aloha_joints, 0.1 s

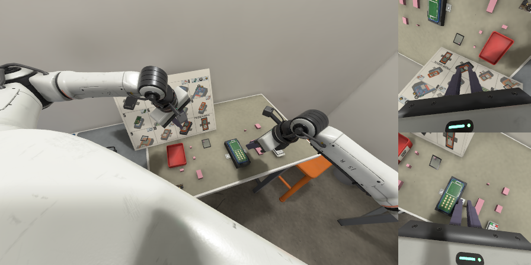R joints 60 25 -71 92 -118 73 -2, 519 -14 68, 21 33 -92, 89 -45 4, 13. L joints 68 68 -75 131 -120 83 -42, 433 275 142, 38 3 -93, -90 26 -36, 22. Torso joints 378. Base. Head 28 52. Camera 136 36 558, 54 29 -79, 48 -88 0
[1.194, 1.187, -1.303, 2.288, -2.090, 1.448, -0.733, 0.17, 1.050, 0.432, -1.231, 1.604, -2.061, 1.273, -0.041, 0.10, 0.378, 0.000, 0.000, 0.000, 0.497, 0.907]

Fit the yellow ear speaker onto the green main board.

[1.194, 1.187, -1.303, 2.289, -2.090, 1.448, -0.733, 0.17, 1.060, 0.302, -1.235, 1.568, -2.179, 1.307, 0.250, 0.08, 0.378, 0.000, 0.000, 0.000, 0.497, 0.907]
